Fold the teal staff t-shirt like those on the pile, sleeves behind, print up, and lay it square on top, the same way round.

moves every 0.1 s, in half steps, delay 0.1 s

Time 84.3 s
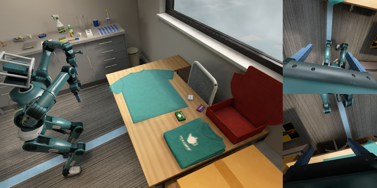C542 R375690461499600500469500595110e354648389 L347686538499600500531500405110e286645579

hold
B503499500
B512495500
B525490500
B537486500
B546482500
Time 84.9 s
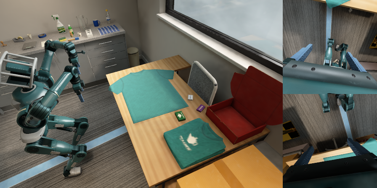C542 R382690460500600500469500595110e360648389 L355686537500600500531500405110e292645579

B552479501
B555478501
B557478500
B555478500
B550480500
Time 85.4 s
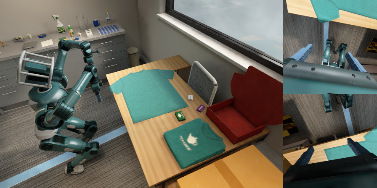C542 R415690458499600500469500595110e391648388 L387686536499600500531500405110e322645577

B543483500
B534487500
B523491501
B511496501
hold
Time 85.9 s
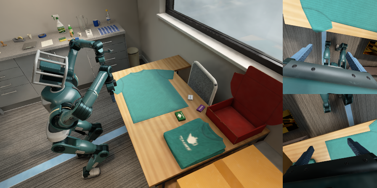C542 R436691457499600500469500595110e415648386 L408687535499600500531500405110e346645576

hold
hold
hold
hold
hold
R508500500500508500496 L500500508500492500497
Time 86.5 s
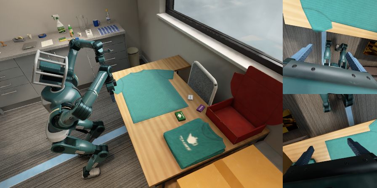C542 R435690457499600500469500595110e415648386 L407686535499600500531500405110e346645576

R516502499500516500492 L501502516500484500493
R520504499500520500500 L501504520500480500500
R522506499500522500496 L501506522500478500496
R524510499500524500500 L501510522500476500500
R524512499500524500494 L501514524500476500495
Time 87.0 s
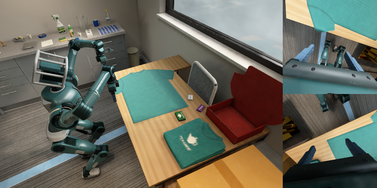C542 R440691457499600500485500599098e416648387 L408688539500600500546500411099e345646577

R524514497500526500500 L501518526500474500500
R524518499500528500495e500498504 L501520526500472500495e488502506
R526522499500530498500 L501524526500470500500
R526526497500530498493 L501528526500470500494
R526532497500530500500 L501534528500470500500e493520518
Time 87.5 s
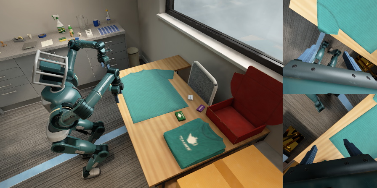C542 R447696457500600500512500599083e417649388 L408693547500600499568500427085e342648579

R526536497500532500494 L501540528500468500494e497528524
R526538499500532500500 L501544528500466500500e495528522
R524542499500532500494 L501546528500466500494e493524518
R524546497500534498500 L501550528502466500500e497532522
R524548497500534498493 L501552528502466498495e497534524
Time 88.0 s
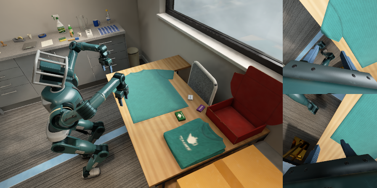C542 R454707456499600500542501591068e420651390 L408705554499600499588500452071e340654585

R524550499500534500500 L501556526500468500500e495534522
R522552499502532500494 L501558526500468500494e497540522
R522556499502532500500e520528499 L501558526500466500500
R520554497500532500495e526538497 L499558526500466500495e495534518
R520554497500532498500e522534499 L499558524500468500500e497538518
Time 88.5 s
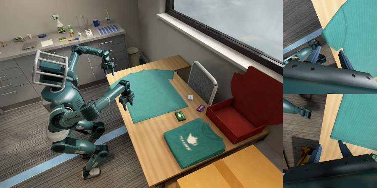C542 R461722456499600500569500573051e424656391 L408721562500600500598500483056e340664591

R518554499500530498494 L501558524500470498495e495542518
R516554499500530500500e516526505 L501556522500472498500e497536514
R516552499500528500497e518534501 L499556520500472500497
R516552497500526500500 L499554518502474500500
R514554499500522498500 L499554518502478500500e500534510
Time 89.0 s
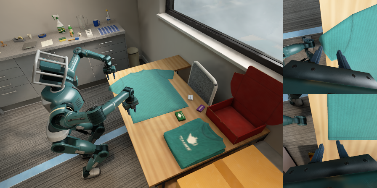C542 R466737455500600500586500550041e429665391 L408737568500600500599500511047e339674595

R510558498500520498500 L499560518500480500500
R510562498500518500497e516542499 L499564516500482500497
R508562498502516500500e516544499 L502560512500484498500
R508556498502514500500 L502554510500486498500
R504532500500508500500 L500532508500490500500
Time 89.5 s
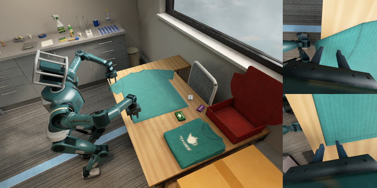C542 R468753455500600500594500534038e433674392 L409753571500600500596500529044e340681597

L500510504
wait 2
R500500500
R500502500 L500500498
R502508500500502500500 L500508498500502500500
R506516500 L502516498
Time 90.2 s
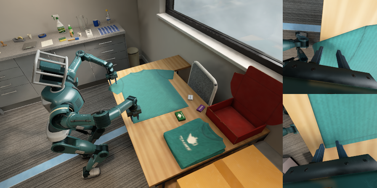C542 R469756455500600500595500531038e434676393 L409756572500600500595500531044e340683597

R504520500 L502518500
R502516500 L500516500
R500510500 L500510500
R500508500 L500508500
R500510500 L500508500
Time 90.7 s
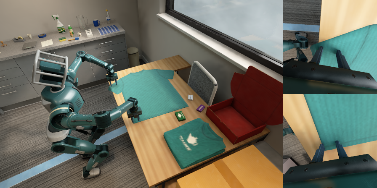C542 R470760455500600500595500531038e435678394 L409760572500600500595500531044e341684597

R500508500 L500508500
L500508500
hold
hold
hold
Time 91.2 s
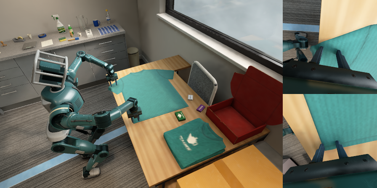C542 R470760455501600500595499531038e435678394 L409760572500600500595500531044e341684597

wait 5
R500508500500500500495 L500506500500500500494
hold
R500506500
hold
R498508500500500502495 L500508500500500500494
hold
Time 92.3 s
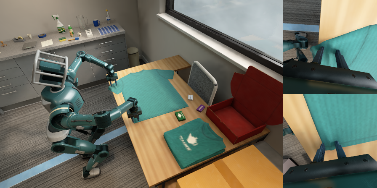C542 R470760455501600500595499531033e435678394 L409760572500600500595500531038e341684597

hold
L500506502
R500508500500500502495 L500506502500500500494
hold
R498508498
L498508500
R498508498498500502494 L498508500500500500494
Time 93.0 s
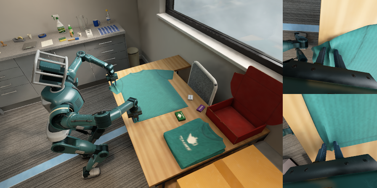C542 R470760455501600501595499531024e435678394 L409760572500600500595500531027e341684597

hold
L500506500
hold
R498508498500500500495 L500506500500500500494
hold
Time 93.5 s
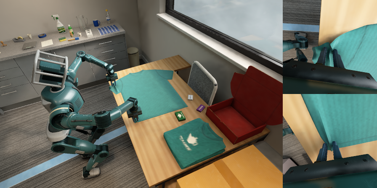C542 R470760455501600500595499531015e435678394 L409760572501600500595499531018e341684597

R498508498500500502500
hold
R498508498500500502496 L500508500498500502494
hold
L498506502
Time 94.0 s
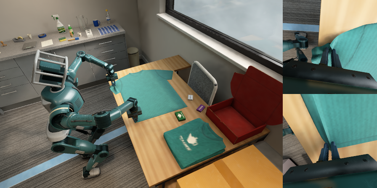C542 R470760455501600501595499531010e435678394 L409760572500600500595500531011e341684597

R498508498498500502500
R498508498498500502497 L500506500500500500496
R500508498498500502497 L500508500
hold
L498506500
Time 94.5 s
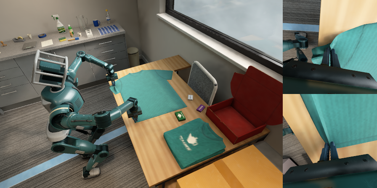C542 R470760455501600500595499531006e435678394 L409760572501600500595500530006e341684597

hold
hold
hold
hold
L500508500
hold
hold
L498506500
hold
hold
hold
L500508500
hold
hold
L498506500
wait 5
L500508500
hold
hold
L498506500
hold
hold
hold
hold
L500508500
hold
hold
L498506500
hold
hold
hold
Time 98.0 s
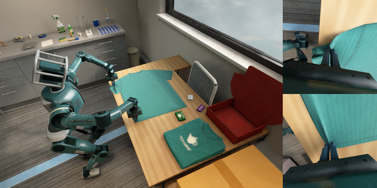C542 R470760455500600500595500531006e435678394 L409760572501600500595500530006e341684597

L500508500
hold
hold
L498506500
hold
hold
hold
L500508500
hold
hold
hold
L498506500
hold
hold
hold
L500508500
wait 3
L498506500
hold
hold
R494504498 L496502500
R492500496 L492496498
R490494496 L490492498502498502500
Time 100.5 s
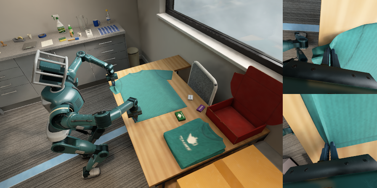C542 R469760455500600500595500531006e435678394 L409760572500600500595500530005e341684597

R488490496 L488490498
R486488495 L486490495
R484490495 L486490493
R482494495 L484492493e482512505
R480496493502500502500 L480494495e480516505
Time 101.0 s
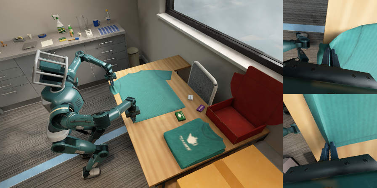C542 R466757454500600500595500531006e433676391 L405758571500600500595500531005e338684598

R478496493 L476496493
R476496491500500500500 L474496491
R472496491 L472496491
R470498491 L470496491
R468498489e493512474 L468496491
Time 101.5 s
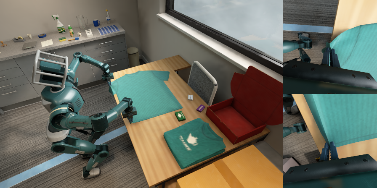C542 R459756452500600500595500531006e432675387 L399756569500600500595500531005e332687599

R466496489 L466498489
R464498489 L464498487
R464498489 L464498489
R464498489 L464498489
R462498489 L462498489
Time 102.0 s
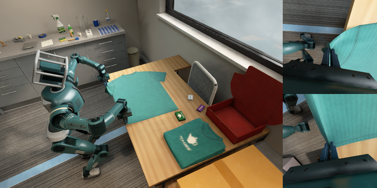C542 R450756448500600500595500531006e429676381 L389756566500600500595500531005e323690599

R462500487 L462500489
R464500487 L464500487
R466500489 L464500489
R466500491 L466500489
R468500491 L468500491
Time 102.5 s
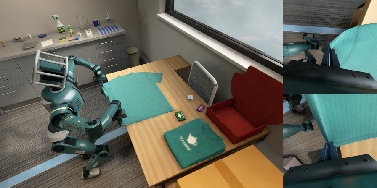C542 R440755445500600500595500531006e426676375 L379755562500600500595500531005e314694599

R472500491 L472500491
R484500493 L484500493
hold
R500500500
hold
